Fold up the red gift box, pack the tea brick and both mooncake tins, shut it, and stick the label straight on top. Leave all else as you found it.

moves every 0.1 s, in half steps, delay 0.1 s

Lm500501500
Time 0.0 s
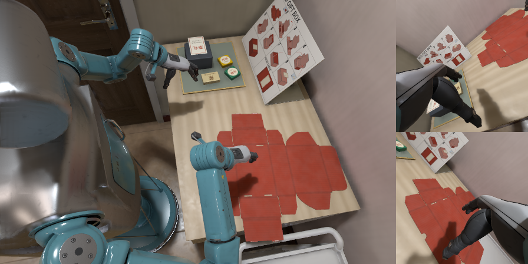C563 R532682311500600500594500534096t515488623i521606624m504606625e514652232 L488673387500600500406500466096t515512623i521394624m504394625e421676405

R522502504500510500500t500506501i500494501m500494500 L507502496490500499500t500494501i500506501m500506500e500500500
R555506512500524500500t500511501i500489501m500488500 L520506489476498497500t500489501i500511501m500512500e499498502
R578508517500534500500t500511501i500488501m500488500 L530510484466498496500t500489501i500512501m500512500e497498503
R586508519501538498500t500512500i500488500m500488500 L532510482463498498500t500494500i500505500m500505500e494496505
R587506517501538498500t500512500i500489500m500488500 L533510480461498497500t500495500i500504500m500505500e493498504
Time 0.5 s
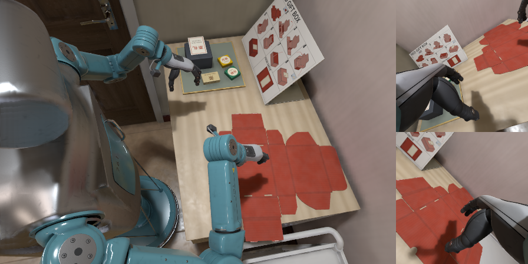C563 R544684314500600500599500516080t515499624i521594626m504595625e515652236 L492674384501598482406495466080t515501624i521406626m504406625e420676405

R585508516501538498500t500512500i500489500m500488500 L533510480462498495500t500495500m500502500e491498504
R586508519501538498500t500505500i500498500m500499500 L532510482462498495500t500488501i500507501m500505500e493506496
R586508519499538498500t501514499i500492499m500496499 L532510482462498495500t500498500i500501500m500501500
R586506519499538498500t500503500i500497500m500497500 L533512480462498495500t500502500m500501500
R586508519501538498500t500507500i500494500m500495500 L531512480464498496500
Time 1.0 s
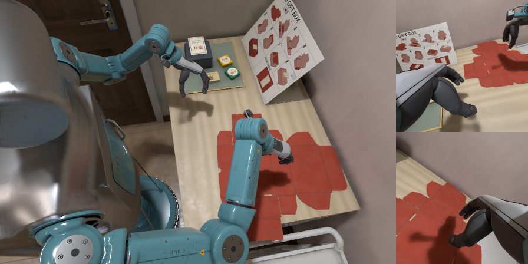C563 R566686318500600499598500482053t516515624i521581625m504584625e517649252 L500677378504587450406486468068t515493625i521411626m504409625e419677404

R565506513501528498500t499497500i500501500 L530512482464498496500
R531502507501514496500i500501500 L530512482463498498500
Rt500497500 L531512480463498498500
L531512478464498496500
L533514478462498495500
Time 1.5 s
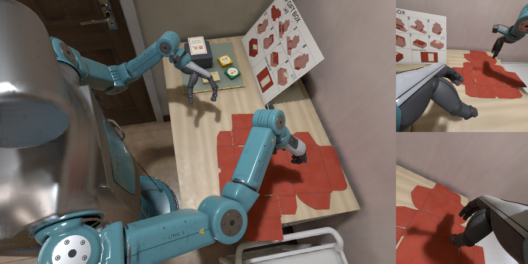C563 R577687320501600500594499466051t515514624i521580625m504580625e516644265 L509679371507565425406478472073t515497625i521409626m504409625e421682396

L533514478462498495500
L531514478464498496500
L531514478463496498500
L531514478463498498500
L531516478463498498500
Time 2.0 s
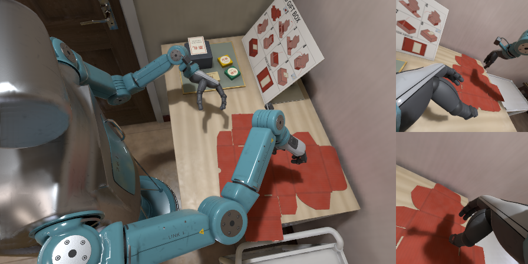C563 R577687320501600500594499466052t515514624i521580625m504580625e516644265 L517681365510536407406472479073t515497625i521409626m504409625e424685387

L523510484472498496500e510504480
L511504491
L502502499
hold
hold
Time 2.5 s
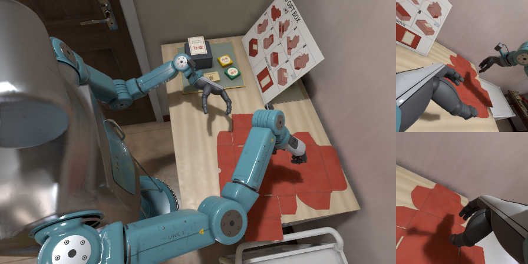C563 R577687320501600500594499466052t515514624i521580625m504580625e516644265 L521683362511521403406471483073t515497625i521409626m504409625e426686382

B499501500
B491506499
B479515497
B467524496
B461529495
B460529495
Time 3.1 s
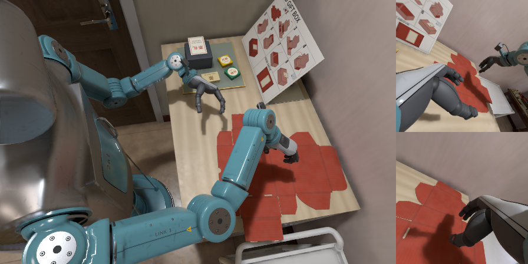C563 R568687321501600500594499465052t515514624i521580625m504580625e507644267 L513683364510521403406471484073t515497625i521409626m504409625e418686385

B466524496
B477516497
B490507499
hold
R505504497
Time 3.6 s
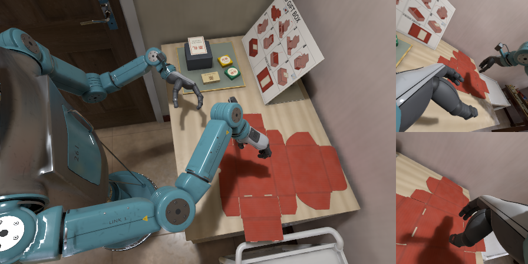C563 R549686325502600500593498464052t515514624i521580625m504580625e488644271 L494682368509521403406471485073t515497625i521409626m504409625e400686390

hold
hold
hold
hold
R500528500
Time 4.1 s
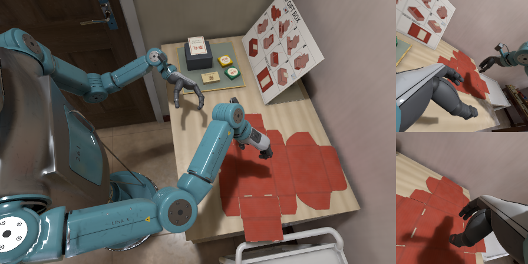C563 R550687325501600500593499464052t515514624i521580625m504580625e488644271 L495683368509521403406471485073t515497625i521409626m504409625e401686390

R499552502
R499562502
R499556502
R500546500
R500538500
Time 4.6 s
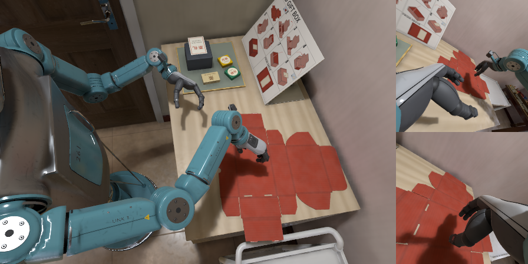C563 R550698325501600500593499464052t515514624i521580625m504580625e486649272 L495683368509521403406471485073t515497625i521409626m504409625e401686390

R500528500
R500524500
R500520500
R500516500
R500510500
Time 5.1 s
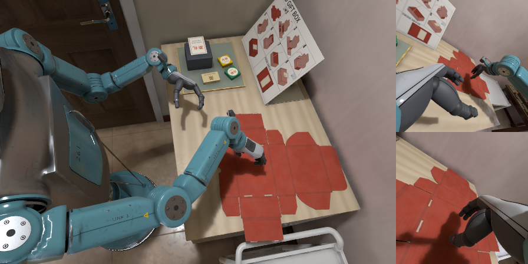C563 R550706325501600500593499464052t515514624i521580625m504580625e484651274 L495683368509521403406471485073t515497625i521409626m504409625e401686390

hold
hold
hold
R499522502
R499544504499500502500
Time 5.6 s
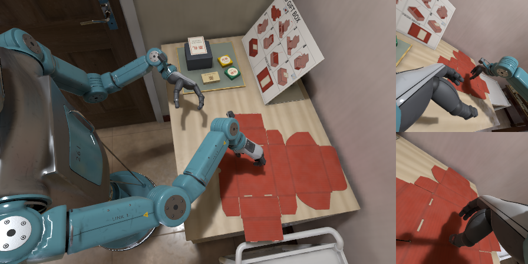C563 R550707325501600500593499464052t515514624i521580625m504580625e484652274 L495683368509521403406471485073t515497625i521409626m504409625e401686390

R497548503
R498536501
R498528501
R498524501
R498524501501500502500
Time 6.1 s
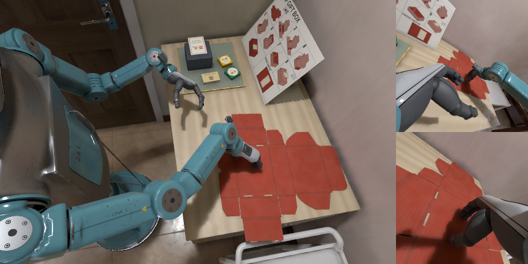C563 R550717325500600500593500464052t515514624i521580625m504580625e481654278 L495683368509521403406471485073t515497625i521409626m504409625e401686390

R498522501
R498518499
hold
hold
hold
R496518499
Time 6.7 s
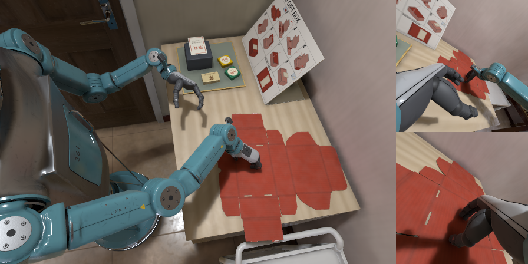C563 R550719326501600500593500464051t515514624i520580625m504580625e480654280 L495683368509521403406471485073t515497625i521409626m504409625e401686390

Rm500501501
Ri501501501
R494518498499498504500
R489518495i502502501m501502501
R478520489499494504500t501499500
R466520482501492504500e506524445
R452520473501488504500i501498499
R441520468498486506500t496493501i500497499m499497500
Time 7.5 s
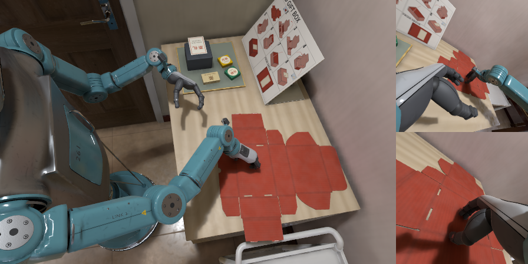C563 R547719325502600500595499468050t518518624i522583626m505583626e481657274 L495683368509521403406471485073t515497625i521409626m504409625e401686390

R433520464498484506500t496493501i499498499
R426520460498482506500t495493501m499495500
R419520456499480504500t494492500i499500500m499496500
R413520454497478503500t494492500m499496500
R412518453497478503500e482514420
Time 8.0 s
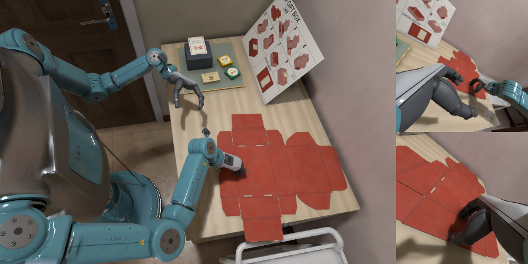C563 R531719317501600501598499482050t517515624i522580625m504581625e480664253 L495683368509521403406471485073t515497625i521409626m504409625e401686390

R412518453496478505500t501501500m499496501e483506422
R412516451498478508500t502503500
R412516451498478508500t502504500m499495501
R415516454498478508500i499498500m500496500
R421512456499480504500m501500500
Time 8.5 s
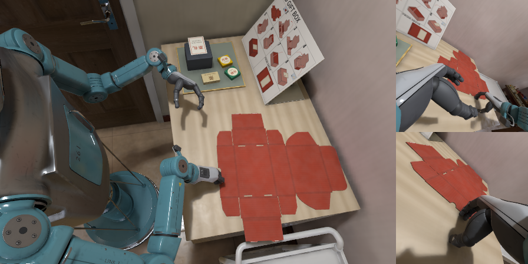C563 R510719307501600500600499502050t516515624i521581625m504579626e474665233 L495683368509521403406471485073t515497625i521409626m504409625e401686390

R426512460499480504500t499497500e479492444
R432512461497482503500m500501500e481490451
R441512466497484503500t499495500e481492459
R448512470499486504500e481494465
R459512477499490504500t499498500i501500500e487494473
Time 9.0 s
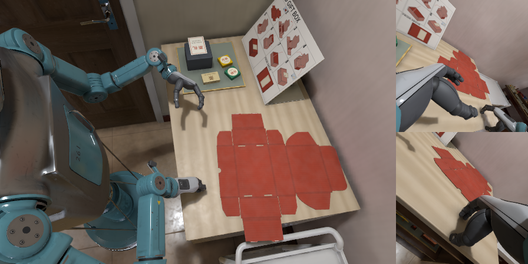C563 R494719298501600500598499518052t516514624i521580625m504581625e469664220 L495683368509521403406471485073t515497625i521409626m504409625e401686390

R472510483497494503500t500501500
R482510489497496503500
R490510493i500498500
Rm500497500
Rm500496501
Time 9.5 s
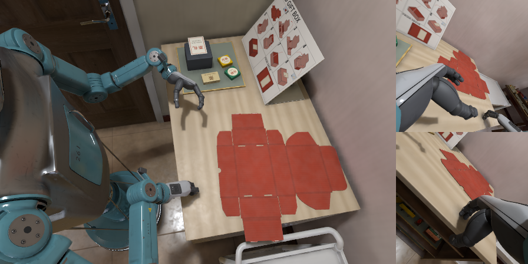C563 R488719295501600500597499524054t515513624i522582625m504582625e467662216 L495683368509521403406471485073t515497625i521409626m504409625e401686390

Ri500497501
R493506496m500496501 L502500501502500501500
R493488494i499497500 L508504509508502500500
R499464498m500496500 L515508519518502501500
R523442507499500504500i500499500m500499500 L523512530526504503500
R544440513i500502500m500501499 L527516535532504503500
R571460521499500504500m500502500 L530518540536504504500
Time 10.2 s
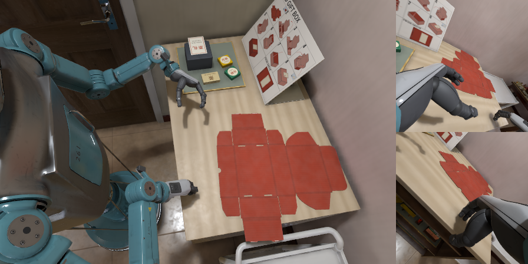C563 R489713295499600499597501524050t515513624i521578626m504578626e469660216 L498684371507532405406471483073t515497625i521409626m504409625e404684394

R590482528498498506500e535478529 L530518540538504505500
R601494532498498506500e537480536 L531518542538504505500
R603496532498498506500m500501500e534484541 L532518541539504503500
R601496532498498506500e530488546 L532520541541504504500
R601496532e529486550 L532520539541504504500
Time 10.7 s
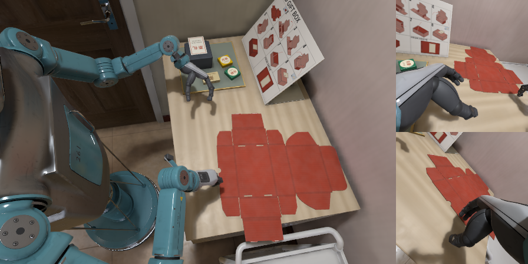C563 R511707302494600498597506525052t515513624i521580626m504580626e478655224 L506690382502561421406475478073t515497625i521409626m504409625e413676402

R601496532501500504500 L532520539538504505500
R601496532499498504500 L532520539538506505500
R601496532499498504500 L532520539538506505500
R601496532499498504500 L531520538539504503500
R602498530499500504500 L531520538539504503500
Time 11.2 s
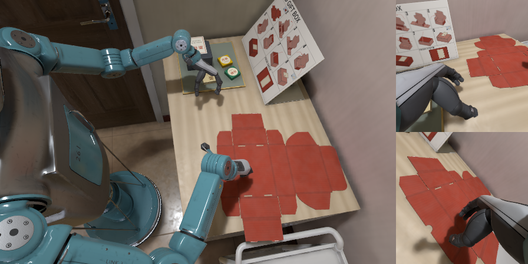C563 R538706310489599497596511527052t515513624i521580626m504580626e486651239 L514697394496585447405480475073t515497625i521409626m504409625e423668405

R596498528499500504500 L531522536541504504500
R561498518 L533522537541504504500
R523500507 L533522537539506503500
L531522536538506505500
L528520533536504504500
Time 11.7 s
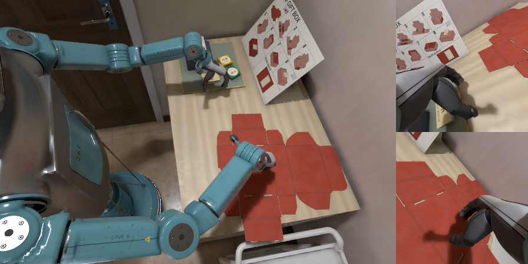C563 R556705315486599496595515527052t515513624i521580626m504581626e489646257 L522703405492598480405486473073t515497625i521409626m504409625e431661404

L519514522525502501500
hold
hold
hold
hold
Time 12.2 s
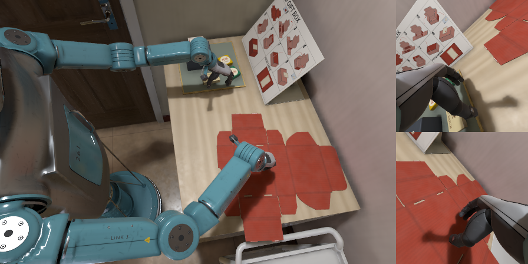C563 R556706315486599496595514527052t515513624i521580626m504581626e489647257 L526706410490599498404490473073t515497625i521409626m504409625e435657402

hold
B501500499
B506498490
B515494473
B524491456
B531488444
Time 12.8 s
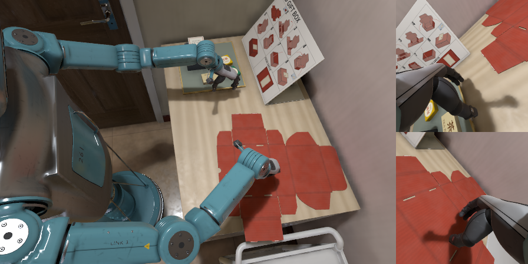C563 R560705306487599497597514522052t515513624i521580626m504581626e491647253 L536706403490600498403490478073t515497625i521409626m504409625e442658400

B533487440
B530488444
B524491455
L498498501 B515494472
B506498490
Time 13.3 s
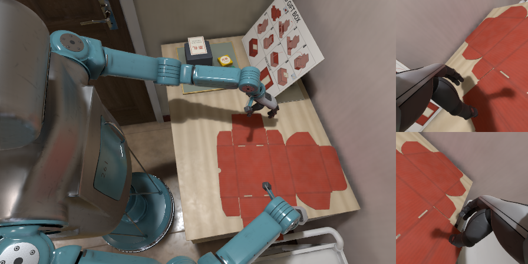C563 R574706270486599500599514502052t515513624i521580626m504581626e495647232 L569706370490599500401490497073t515497625i521409626m504409625e477657385

hold
hold
hold
hold
hold
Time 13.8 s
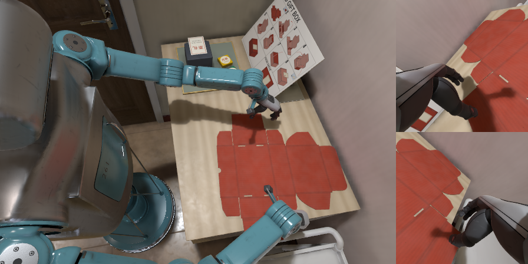C563 R574706269486599500599514502052t515513624i521580626m504581626e495647230 L570706369490599500401490498073t515497625i521409626m504409625e480657384

hold
R500518500 L500518500
R500538500 L502538501
R500548500 L500548500
R500546500 L500546500
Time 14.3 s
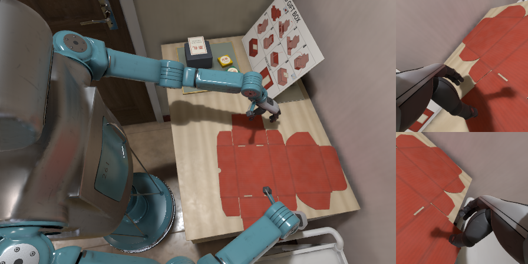C563 R574711269486599500599514502052t515513624i521580626m504581626e495648232 L570711369490599500401490498073t515497625i521409626m504409625e480658383

R498540501 L498540501500500500500
R492534500 L492532500
R482520499 L482518499
R473506498 L473508498
R465504498 L467502499
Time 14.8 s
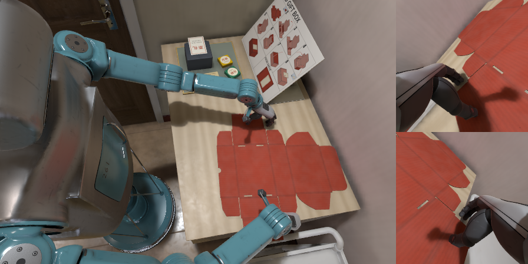C563 R572718269486599500599514502052t515513624i521581625m504581626e493652233 L567718369490599500401490498073t515497625i521409626m504409625e478661382

R467504499 L469502499
R478504498 L479502500
Ri501498500
R496504499 Li500501500
hold
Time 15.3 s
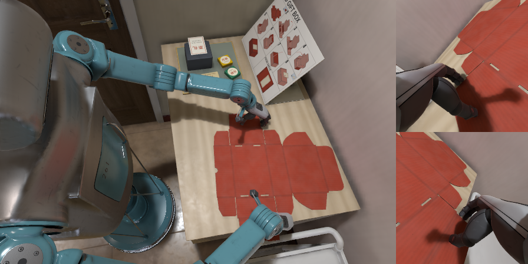C563 R567718269487599500599513502053t515513624i521581625m504581626e490654227 L562719369490600500401490498073t515497625i521409625m504409625e472666386

hold
R500504500499498502500
R502504501i500497500 L500502500499498502500
R498504499499496502500 L490502499499496502500
R492504498499496502500 L478502498500496500500
R484504497499494502500 L464502496500494500500i500501500
R480504496499492502500 L456502493500492500500
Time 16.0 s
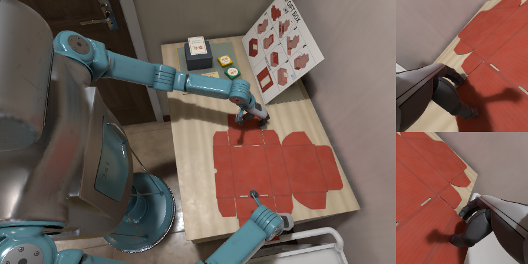C563 R567718269487599500599513504052t515513624i521580625m504581626e490654226 L560719368490599500401490496073t515497625i521409625m504409625e471667387

R479504494499490502500i499499500 L448502491499490502500
R474504495499490502500 L442502491499490502500
R473504494499488502500 L436502490499490502500m499501501
R471504494499488502500 L431502488499488502500
R470504495499486502500e490498470 L427502487499486502500
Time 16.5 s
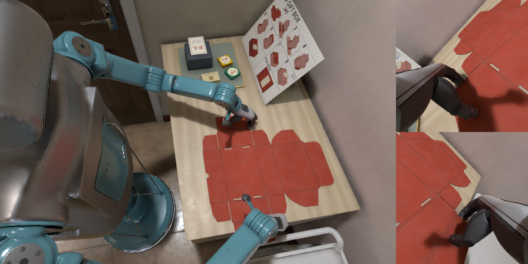C563 R562718268487599498598513512052t515513624i521580625m504581626e488655220 L547719366490600499401490488073t515497625i521409625m504409625e460674392

R468504497499486502500e490496470 L423502486499486502500m500502500e447522518
R465504498499486502500m501499499 L419504485499486502500
R463504500499484502500m501498499 L417502484499486502500
R460504501501484502500i501499499 L416502482501486502500i500501500m501502500
R460504501501484502500i501499500 L418502482499484502500
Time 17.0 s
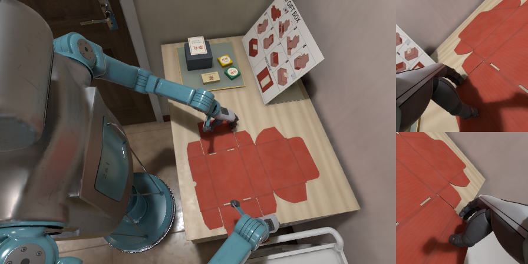C563 R554718266488599496596513524053t515513624i520580625m504582625e484655213 L527718363491600497403491476073t515497625i521409625m504409626e445681395

R463504498499484502500 L418502480499484502500
R465502498499484502500 L418502480499486502500
R465504500499484504500 L420502481499486502500
R465504500499486504500 L423502479499486502500e451508496
R465504500499486502500 L425502478499486502500m500501499e456506495
